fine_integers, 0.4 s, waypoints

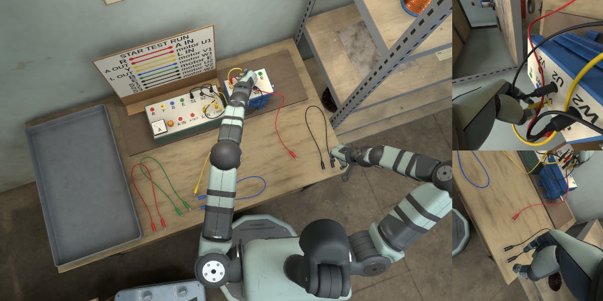R 382 -257 971, -29 -16 -94, 80 49 -33, 17, tips 12 19 104, 13 60 105, 6 36 62, -8 34 55. L 739 74 1006, 64 36 -68, -49 87 -1, 0, tips 11 -31 104, 13 -50 106, 6 -38 52, -8 -36 47. Base. Camera 142 170 2268, 24 -1 -97, -6 -100 0
38159,-25730,97111,-14342,-25589,4313,1667,1237,1884,10433,1295,6006,10518,571,3616,6222,-808,3355,5499,73927,7413,100553,-5907,22538,2506,30,1133,-3079,10381,1306,-4973,10559,550,-3765,5211,-841,-3592,4712,0,0,0

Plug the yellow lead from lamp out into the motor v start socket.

38205,-25708,97095,-14343,-25587,4328,1645,1249,1872,10436,1294,6011,10516,567,3634,6180,-810,3354,5508,73638,7276,100221,-5907,22561,2528,0,1500,-4911,9614,1709,-2952,9723,546,-3778,5299,-839,-3595,4705,-1,3,-2
